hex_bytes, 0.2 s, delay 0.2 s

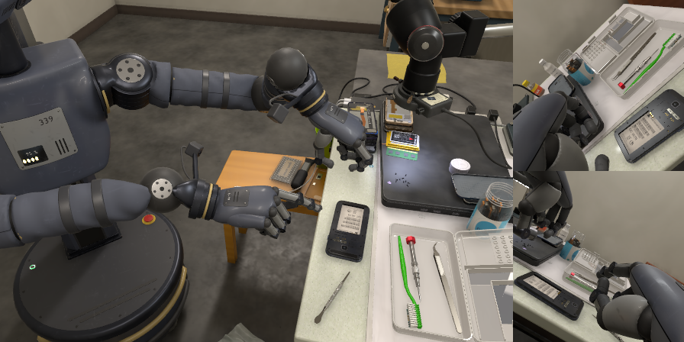R 38 548 474, 57 82 7, 82 -56 -16, 0, tips 33 78 94, 29 110 122, 5 40 64, -10 38 59, -22 37 54. L 152 526 590, 9 100 -3, -92 10 39, 16, tips 17 -25 106, 17 -68 107, 6 -44 74, -10 -40 66, -21 -39 60. Camera 624, -2 66 75, 100 2 0

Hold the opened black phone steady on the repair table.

7E578D8A9800800800FFF8008008008008008008008008008008008008008008007FF8108CC800800800D70800800800800800800800800800800800800800800800
